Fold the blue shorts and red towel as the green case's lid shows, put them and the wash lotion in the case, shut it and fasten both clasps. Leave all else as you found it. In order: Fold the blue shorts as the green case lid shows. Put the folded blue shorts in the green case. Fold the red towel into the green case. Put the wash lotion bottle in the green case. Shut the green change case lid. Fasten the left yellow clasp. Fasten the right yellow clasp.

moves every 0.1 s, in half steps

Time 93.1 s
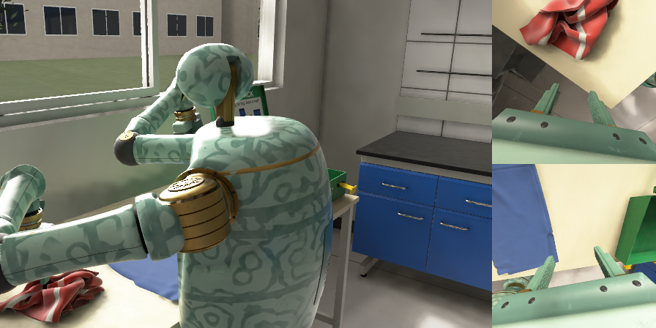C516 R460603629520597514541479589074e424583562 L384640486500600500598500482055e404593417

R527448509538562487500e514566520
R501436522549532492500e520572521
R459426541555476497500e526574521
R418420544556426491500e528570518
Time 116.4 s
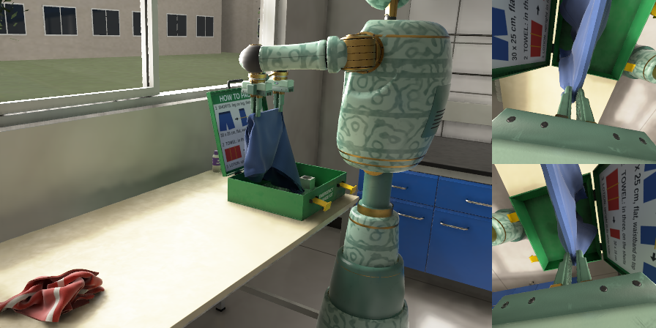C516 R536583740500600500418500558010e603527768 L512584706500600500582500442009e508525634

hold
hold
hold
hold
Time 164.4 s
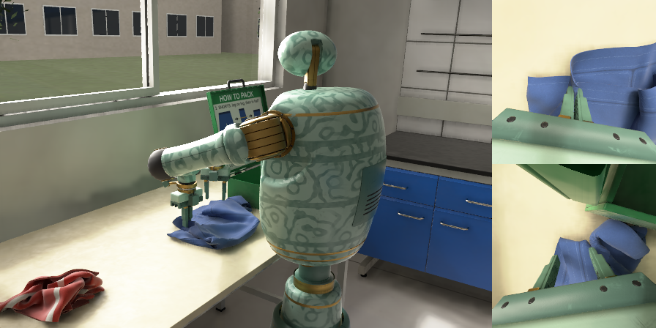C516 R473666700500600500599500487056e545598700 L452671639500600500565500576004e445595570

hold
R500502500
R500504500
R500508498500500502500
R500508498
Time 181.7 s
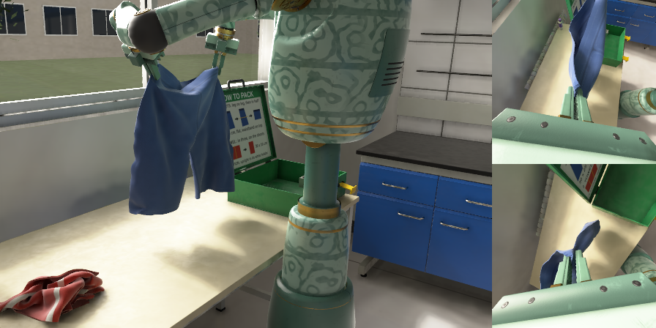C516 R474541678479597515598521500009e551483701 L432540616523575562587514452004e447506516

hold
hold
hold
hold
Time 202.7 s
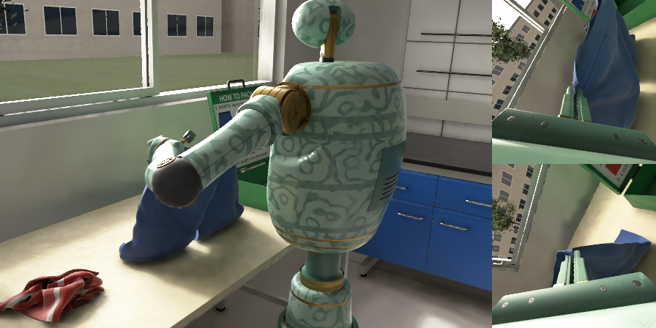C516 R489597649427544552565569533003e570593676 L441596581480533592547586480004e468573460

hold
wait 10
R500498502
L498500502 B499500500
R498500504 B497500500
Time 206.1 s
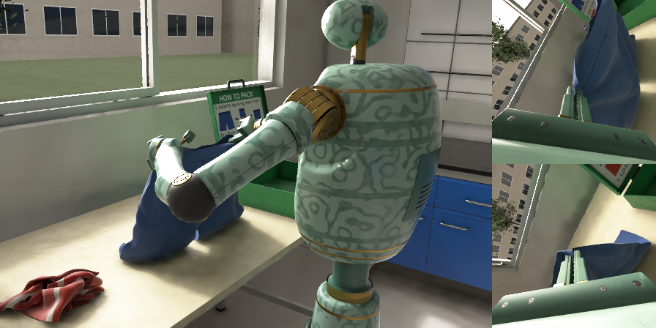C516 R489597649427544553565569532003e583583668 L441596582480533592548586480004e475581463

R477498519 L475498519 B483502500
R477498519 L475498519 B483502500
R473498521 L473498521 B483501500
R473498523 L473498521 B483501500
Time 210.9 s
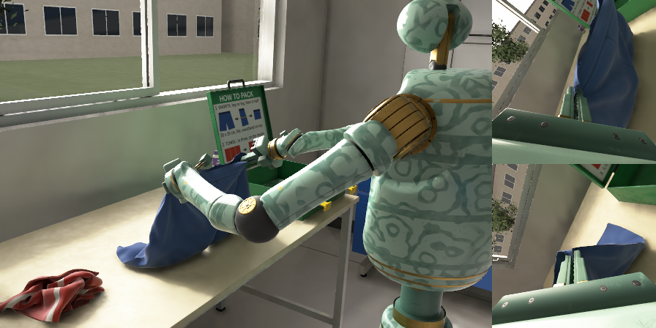C516 R500611641426542553564569534003e610581633 L453610574479531593546587481004e507592466

R527530479 L525532479502500502500
R526532481502500502500 L526532481
R525530481 L526530481
R526532481 L526532481
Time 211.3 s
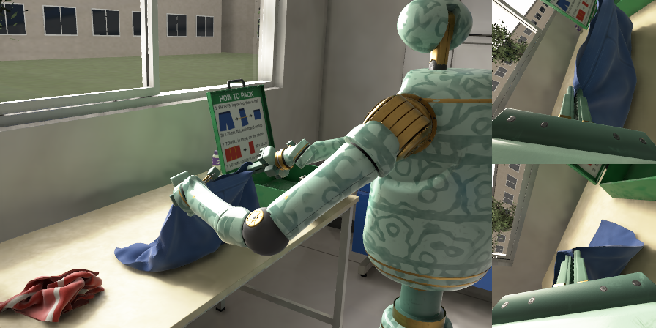C516 R505617637426541553563570534003e614586632 L458616570479531593545587481004e511596460

R527532479e524534487 L525532481502500502500
R525532481e524538485 L526532481
R525532481502500502500e524536483 L527530479
R526530481e526536481 L525530481
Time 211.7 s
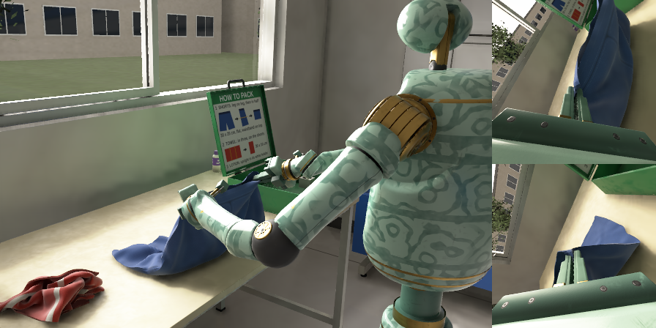C516 R511625633426540554563570534003e619593629 L464624565479530593545588482004e515600455

R527530479502500502500e524532483 L525532481502500502500
R525532479e525532481 L526534481
R524532483502500502500e527532479 L526532481
R526532481e527530479 L526530481
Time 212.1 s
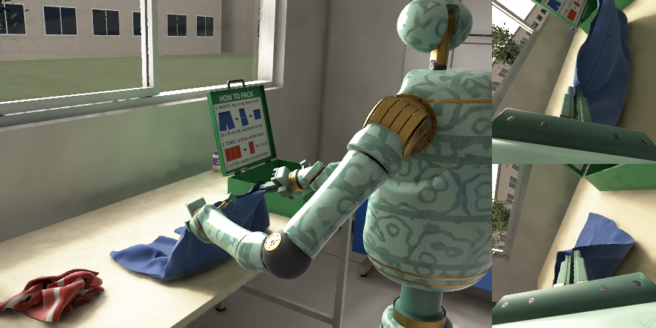C516 R516632629425539554562570535003e624600625 L469632561479529593544588482004e520604452

R526532481502500502500e527528479 L526532481502500502500
R525532481e527530475 L525532481
R525532481e525526477 L524534483502500502500
R526532481502500502500e527524475 L524532483
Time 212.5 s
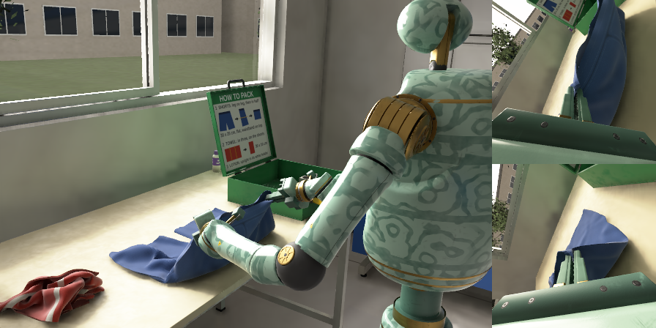C516 R522639625425538554561571535003e630606620 L474639557478528594543589483004e527608449

R526532483e528526471 L526532481502500502500
R526534483502500502500e528528467 L526532481
R526532481e528528467 L524534483
R525532481502500502500e525522473 L524532483502500502500
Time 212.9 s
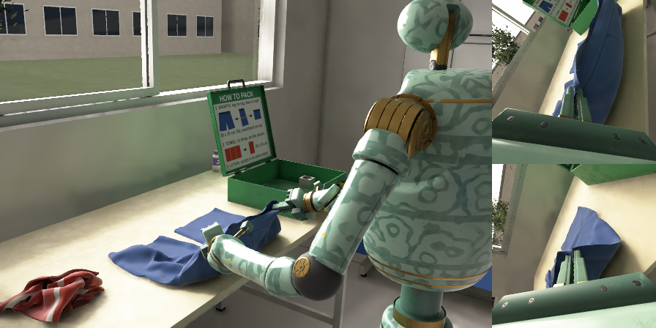C516 R527646621424537554560571536003e636611614 L480646554478527594542589484004e534612448

R524532483e524520473 L525532481
R526532483e526520467 L526532483
R526532483502500502500e527520463 L524534483502498502500
R526534481e524518465 L524534483
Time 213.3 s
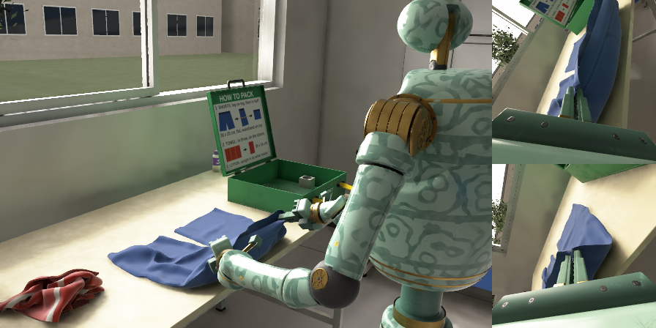C516 R532653618424536554560572537003e641616607 L484652550478526594541590485004e543616448

R526534481502500502500e522516470 L526532481
R524532483e522514468 L526532481502500502500
R525530481502500502500e522514464 L526532483
R526530481e525514461 L524530483502500502500
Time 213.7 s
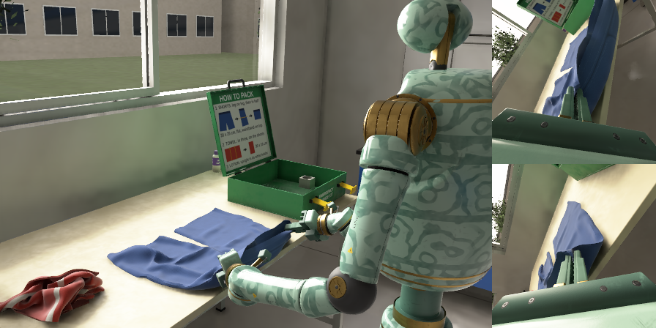C516 R538661613423534555559572537003e646619600 L490660546477525594540591486004e551619448

R528530481502500502500e525514463 L526530481e545516514
R528530481e522510468 L526530481502500502500e552516520
R528528481501500504500e520508468 L526530481e550514522
R526526481e518508466 L526528481501500504500e544510521
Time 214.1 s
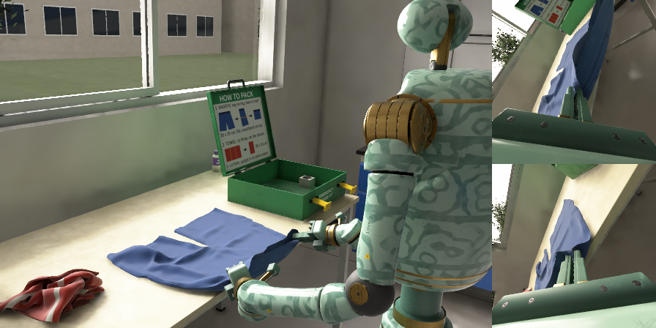C516 R543666610423532555557573538003e651621593 L495666542477524594538591487004e561622452

R522524483502500502500 L522524485e536508519
R516516488 L515516490e524506515
R509510495 L509510495
hold
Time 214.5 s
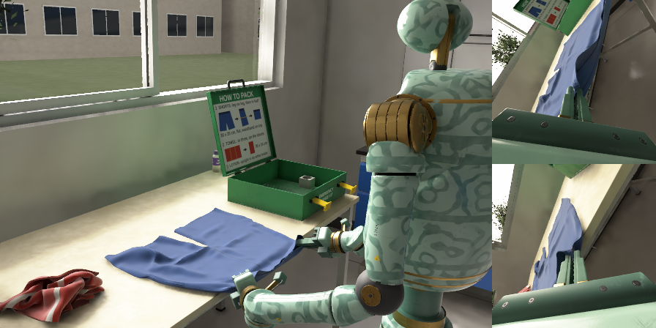C516 R546670607423531555557573539003e653622589 L499670540477523595537592487004e566623455

hold
hold
hold
hold
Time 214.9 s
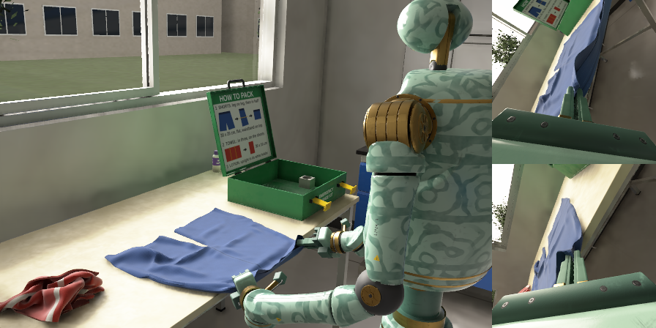C516 R546670607423531555557573538003e653622589 L499670540477523595537592487004e566623455

hold
hold
R500500500500500500532
hold
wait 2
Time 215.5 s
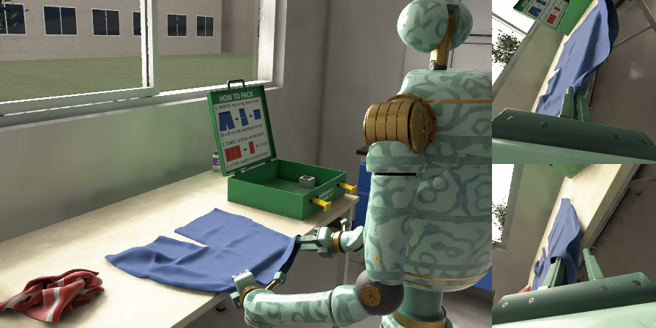C516 R546670607423531555557573538035e653622589 L499670540477523595537592487004e566623455

hold
hold
R511492491500500498506
R525484481500500496519
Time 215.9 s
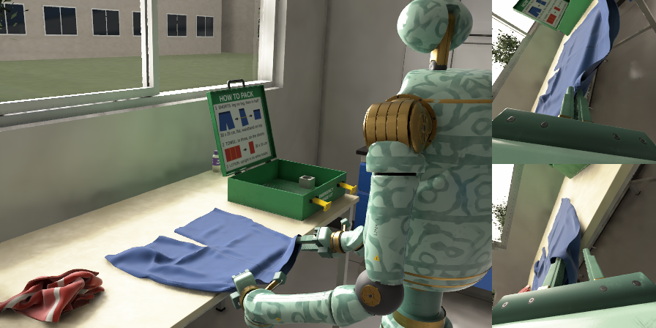C516 R547670607423532555557573538041e654622589 L499670540477523595537592487004e566623455

R536476472499500494500
R542470469499498490510
R534464470500496486500
R523460477500494482508
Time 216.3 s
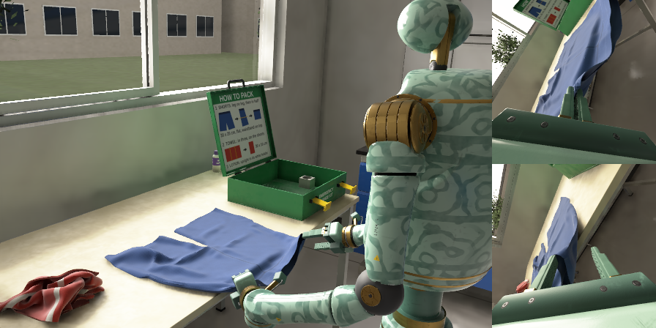C516 R554665601424537554561569539064e663620588 L499670540477523595537592487004e566623455

R510458483499492476500e512492518
R497454488499490474508
R489452491499488472500
R487452492499486472507
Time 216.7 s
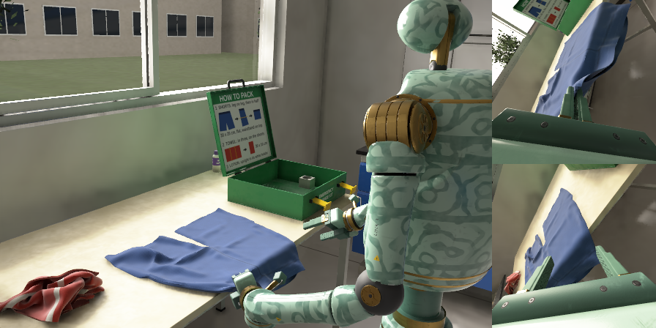C516 R555654598430552548571556543080e664619591 L499670540477523595537592487004e566623455

R485452494499486472500
R485452494499488472508e459508509
R487450494499488472500
R487450494499486472508
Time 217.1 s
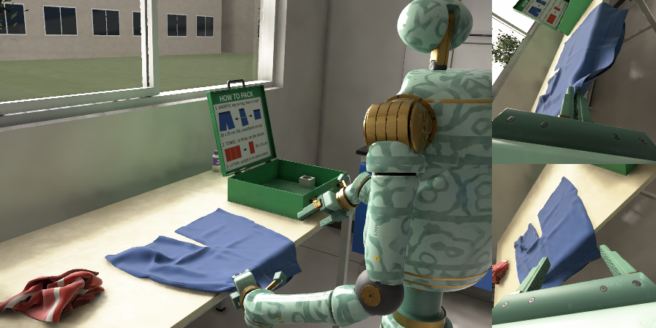C516 R553644596438566542576540550095e656620593 L499670540477523594537592487004e566623455

R487452494497486471500
R487454494499488472500e432514478
R492470497500494482500e448500514
R496488500e471482559
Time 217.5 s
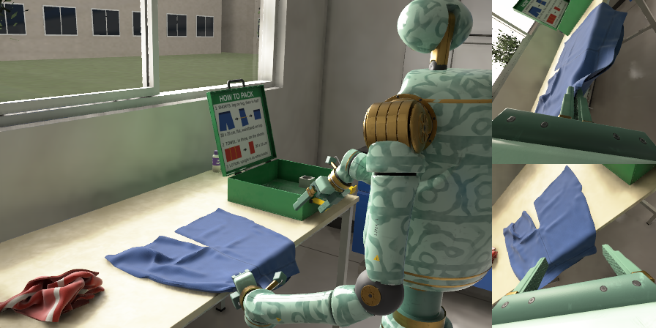C516 R550635595446576536577527557103e644622592 L499670540477523595537592487004e566623455

Re482470580
Re482464582
Re478460580
Re474456577
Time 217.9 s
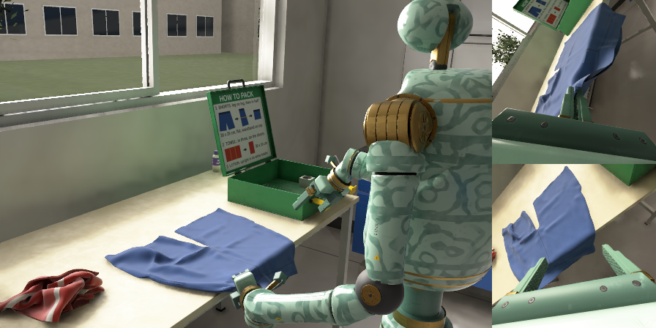C516 R550635595447577537578527557103e640615608 L499670540477523595537592487004e566623455

Re471452571
R502500500e468448567
Re466446560
Re463444554
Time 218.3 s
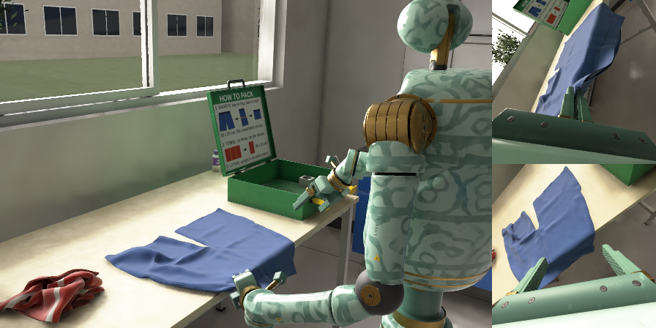C516 R550635595447576537578527557103e633604622 L499670540477523594537592487004e566623455

R500500500498500500507e462442550
R496486500497496492500e457448537
R488464499498490480500e453460520
R480450500497484475500e452464512
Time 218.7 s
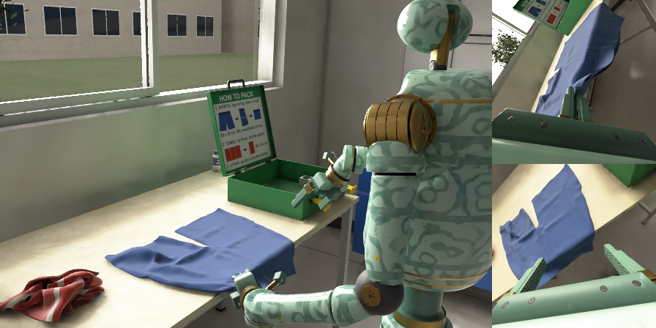C516 R549632595451580535578522559110e624594630 L499670540477523594537592487004e566623455

R476446501495480475500
R473444503495480477500
R469442504495478477500
R469442504495478477500e450440514
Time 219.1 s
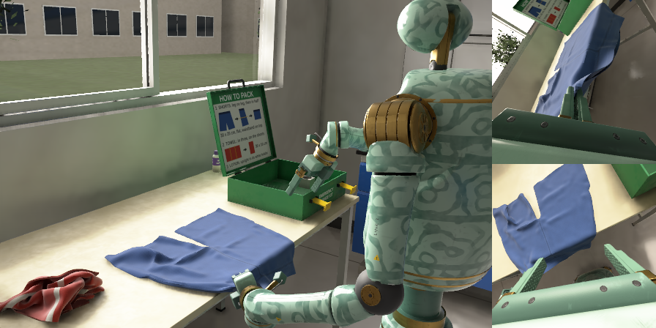C516 R543620596461589525571511570110e615585633 L499670540477523594537592487004e566623455

R469440506495478477500e452434512
R469440506495478477500
R469440506494478479500
R471442507494478479500
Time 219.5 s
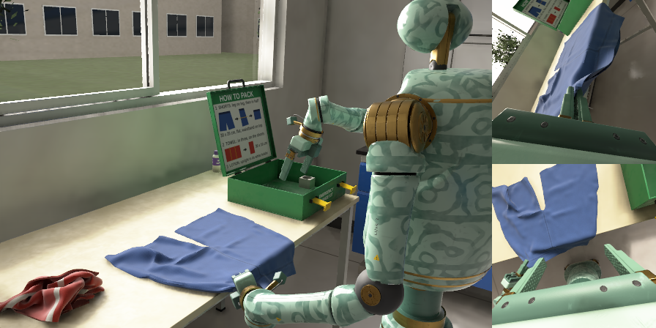C516 R537607597473595517560503580110e605572635 L499670540477523595537592487004e566623455

R471440507495480477500
R473448505496482481500
R479460506498486486500
R489476505499492492500
